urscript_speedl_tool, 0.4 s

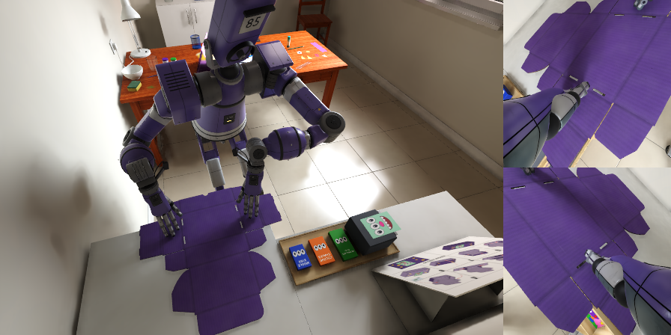R -348 813 506, -21 93 30, 50 37 -78, 29, tips 55 104 75, 26 141 100, 3 153 102, -18 144 97. L -8 814 592, 4 93 36, 12 -36 92, 27, tips 56 -104 75, 26 -140 101, 7 -153 103, -17 -145 98. Base. Camera 1644, -1 75 67, 100 1 0

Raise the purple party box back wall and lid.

speedl(in_tool([0.017, -0.007, 0.003, 0.01, 0.00, 0.02]), a=5) # right
rq_move(219) # right
set_thumb([0.000, 0.000, 0.000]) # right
set_index([0.000, 0.000, 0.000]) # right
set_middle([0.000, 0.000, 0.000]) # right
set_ring([0.000, 0.000, 0.000]) # right
speedl(in_tool([-0.013, 0.007, 0.002, 0.00, 0.00, 0.02]), a=5) # left
rq_move(222) # left
set_thumb([0.000, 0.000, 0.000]) # left
set_index([0.000, 0.000, 0.000]) # left
set_middle([-0.003, -0.002, -0.001]) # left
set_ring([0.000, 0.000, 0.000]) # left
set_base([0.000, 0.000, 0.000])
